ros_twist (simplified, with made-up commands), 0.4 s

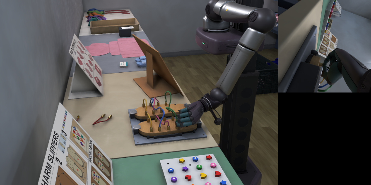R 377 408 58, 92 -20 -34, 26 96 14, 0, tips 17 37 106, 19 50 107, 7 45 63, -11 43 56, -22 42 51. Base. Camera 630 1441 689, -10 -90 -42, -99 13 -4

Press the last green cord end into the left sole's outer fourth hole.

twist: {linear: {x: 0.002, y: 0.001, z: 0.007}, angular: {x: -0.25, y: 0.18, z: 0.00}}
gripper: {position: 0.004}
thumb: {thumb_x: -0.008, thumb_y: -0.059, thumb_z: 0.031}
index: {index_x: -0.016, index_y: 0.074, index_z: 0.035}
middle: {middle_x: -0.001, middle_y: -0.003, middle_z: 0.019}
ring: {ring_x: 0.002, ring_y: -0.005, ring_z: 0.020}
little: {little_x: -0.002, little_y: -0.004, little_z: 0.013}
cmd_vel: {linear: {x: 0.000, y: 0.000}, angular: {z: 0.000}}
